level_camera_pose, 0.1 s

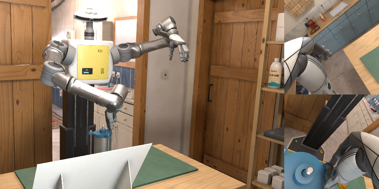R -151 442 1536, 1 100 1, -34 0 94, 0, tips 18 38 122, 19 63 124, 7 47 70, -11 45 61. L 202 73 1780, 0 100 0, -56 0 83, 104, tips 9 10 133, 25 -112 135, 7 -113 135, -11 -113 131. Base. Camera 626, 1 16 99, 100 -4 0
R462611634501600501466500594000t500500500i500500500m500500500r500500500 L551518695500600500444500583104t500500500i500500500m500500500r500500500 B500500500

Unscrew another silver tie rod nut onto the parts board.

R462611634500600500425500566001t500507498i502491496m500501498r500501499
